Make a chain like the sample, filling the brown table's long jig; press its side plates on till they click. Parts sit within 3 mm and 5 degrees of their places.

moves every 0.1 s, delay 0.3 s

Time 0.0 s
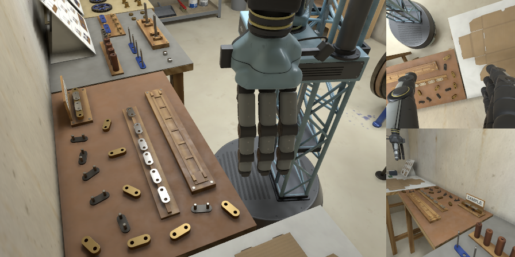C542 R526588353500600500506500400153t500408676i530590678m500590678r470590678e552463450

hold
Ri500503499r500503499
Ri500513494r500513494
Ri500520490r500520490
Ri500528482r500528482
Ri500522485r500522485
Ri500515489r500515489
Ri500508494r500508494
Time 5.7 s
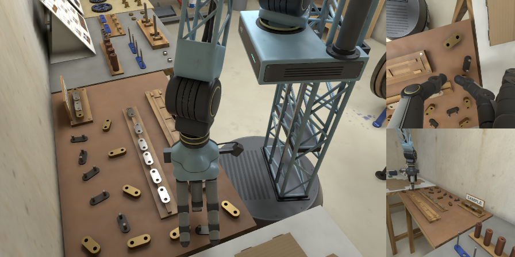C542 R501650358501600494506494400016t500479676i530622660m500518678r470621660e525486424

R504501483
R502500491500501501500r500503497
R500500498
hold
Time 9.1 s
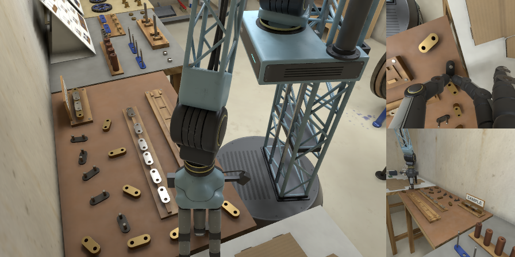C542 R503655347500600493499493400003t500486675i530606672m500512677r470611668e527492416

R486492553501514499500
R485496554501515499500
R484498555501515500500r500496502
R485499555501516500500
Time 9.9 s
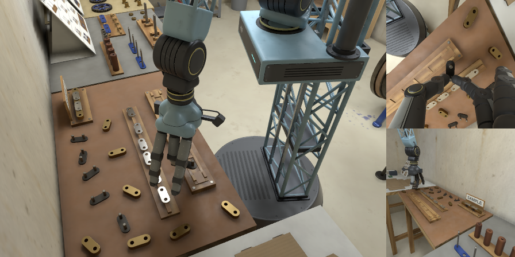C542 R491644388498600494462493408003t500486675i530608670m500512677r470596676e527475440

R485500554501517500500
R485500555501517500500
R486500555501517500500
R485500554500516500500e495496521
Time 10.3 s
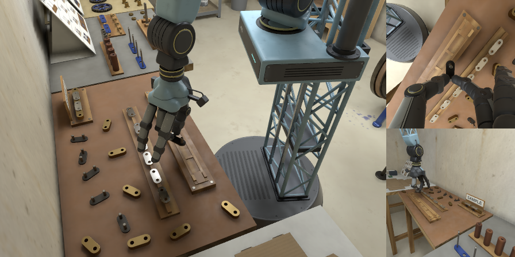C542 R485644411496600494440493421003t500486675i530608670m500512677r470595676e525471450

R485499554500515500500e494496522
R485500554501514500500e492497524
R485500554501513500500e491498525
R486501553501512500500
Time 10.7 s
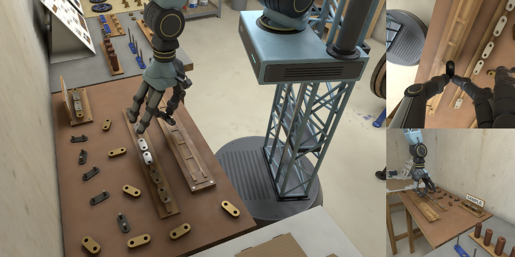C542 R478644434495600495422493438003t500486675i530608670m500512677r470595676e522469460

R486503550501510500500
R488507541501508500500
R492510529500506500500
R496509516
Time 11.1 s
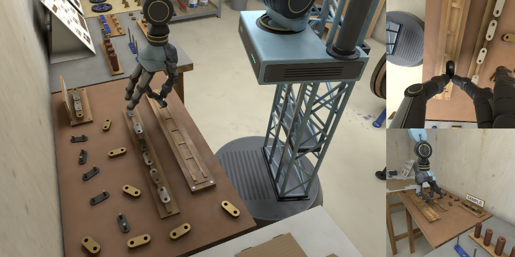C542 R472644457494600496411493454003t500486675i530608670m500512677r470595676e517468471

hold
hold
hold
R500501500
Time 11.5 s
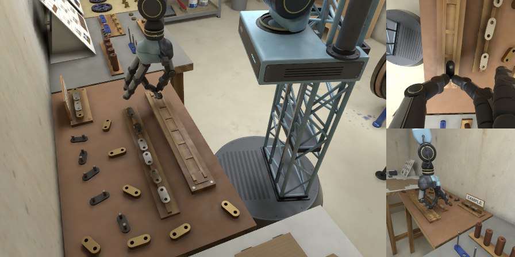C542 R468648471494600497408494462003t500486675i530608670m500512677r470595676e511470479

R502505501499502497500
R503508501499504495500
R502510501500503496500
R501511500501501498500
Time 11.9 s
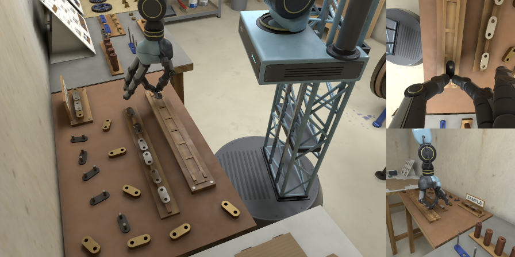C542 R468648470494600497408494462003t500486675i530608670m500512677r470595676e510471479

R501509500501500499500
R500507500
R500505500501500500500
R500504499
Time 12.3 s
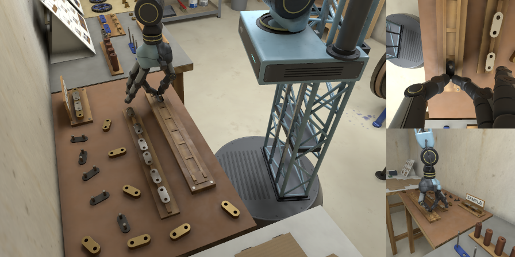C542 R469652471499600497406498466003t500486675i530608670m500512677r470595676e506473478

R500503498
R499501498
R499500497499500501500
R499500497498500501500
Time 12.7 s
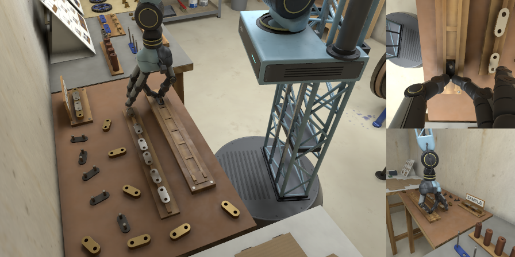C542 R469655470500600498406499466003t500486675i530608670m500512677r470595676e503475476

R501502501496500501500
R502503503494500502500t500508497m500487495
R501502503495500502500t500506498m500490496r500499500
Rt500507498m500489496
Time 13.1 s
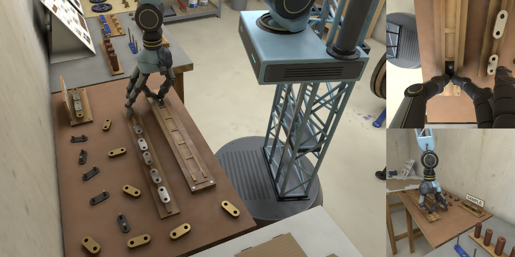C542 R468655470499600497406498466003t500486675i530608670m500512677r470595676e502475479

Rt500505498m500492497
R500500500499500500500t500504499i500501499m500494498r500503499
Ri500502498r500505498
Ri500503498r500506497
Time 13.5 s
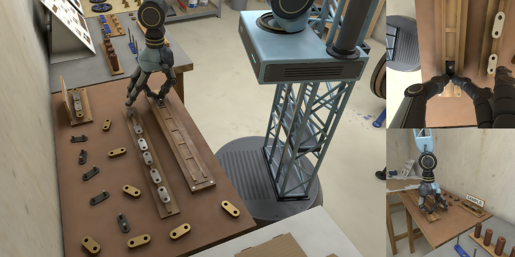C542 R469656470497600492406494466003t500486675i530608670m500512677r470594677e501476486

R500500500i500505496m500495498
Rt500502499i500503498m500498499r500501500
Rt500500499i500499501m500501500r500497502
Rt500499500
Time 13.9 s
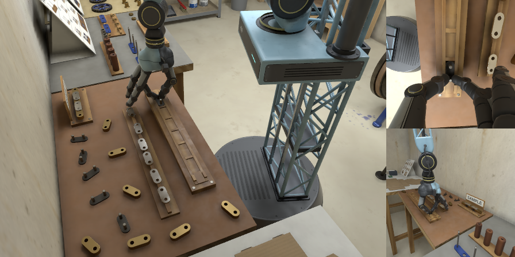C542 R469656470497600491406494466004t500485676i530606671m500512678r470599675e500476488

Rt500499500
Rt500499500m500501500
Rt500497500m500502500
Rt500493500i500504497m500506500r500505497
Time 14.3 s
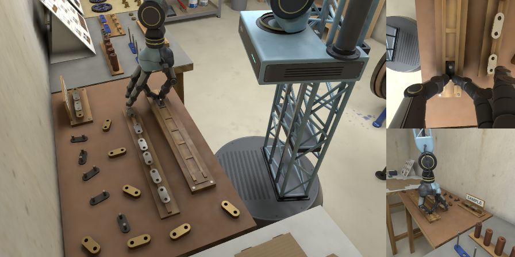C542 R469656470497600491406494466006t500484676i530606672m500514678r470597676e500476488

Rt500492500i500511492m500506500r500515491
Ri500514489r500517490
Rt500497500r500516490
Ri500509492r500515489
Rt500501500i500506495r500511491
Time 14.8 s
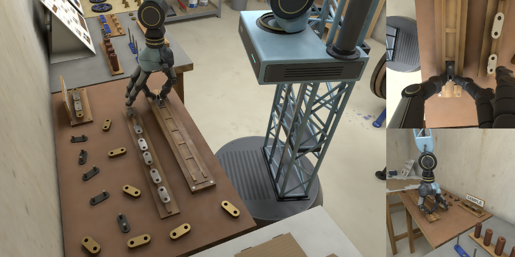C542 R469656471497600491406494466015t500479676i530609669m500518678r470601673e500476488

R500493499500499500500
R498483498501497500500r500504497e518488491
R491479488501489501500i500501499r500502498e520488482
R482481474502480501500e514493477
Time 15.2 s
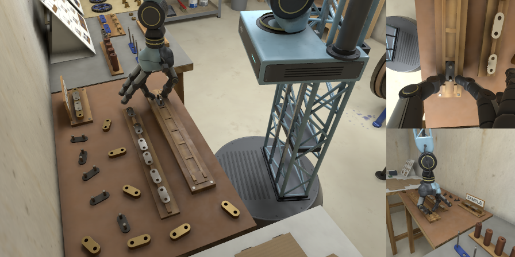C542 R469656470497600491406494466020t500477676i530623658m500520678r470622660e501475488

R474488463503471501500
R470493459503464502500
R470497458503460503500
R471499460502458504500
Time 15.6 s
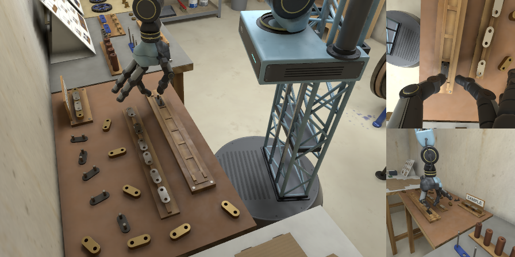C542 R465648465497600492413494451020t500477676i530624657m500520678r470624657e507472482

R472500461501456505500
R473500463501456505500
R474500463500457505500
R474500463499457505500
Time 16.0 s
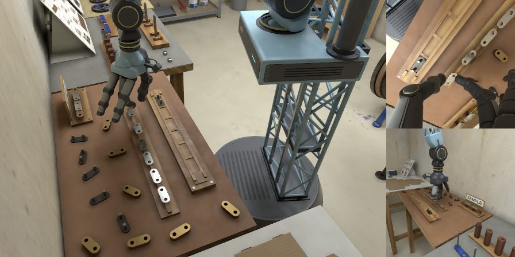C542 R453646447498600495454494412020t500477676i530625657m500520678r470624657e504475474

R473500464498457505500
R472500463497457505500
R471500461496457504500e472523514
R470500460496458504500e469527514
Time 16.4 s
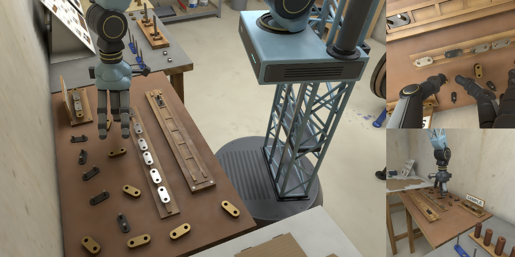C542 R441647431495600493518494402020t500477676i530625657m500520678r470624657e496481474

R471501460496463503500
R472503463497469502500
R478506471497478502500
R485509480497486502500
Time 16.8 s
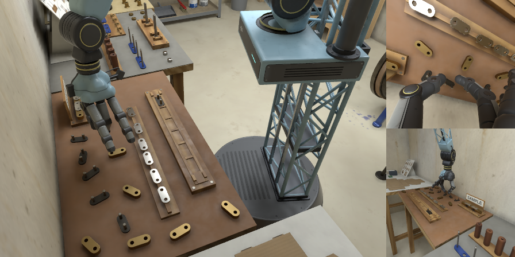C542 R429647414496599486573494432020t500477676i530625657m500520678r470624657e484491479

R493508490498493501500
hold
hold
hold
